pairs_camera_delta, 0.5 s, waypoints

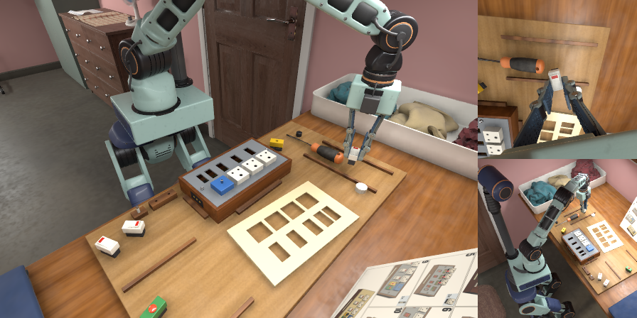R 298 -23 676, 1 79 61, 89 27 -37, 21. Base. Camera 1278, -1 -79 -61

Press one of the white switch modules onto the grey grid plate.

position x=-96 y=-45 z=-11 rotation rx=+0.6 ry=+32.3 rz=+25.0 grip=-21 | base forward=+0 left=+0 turn_left=+0.0
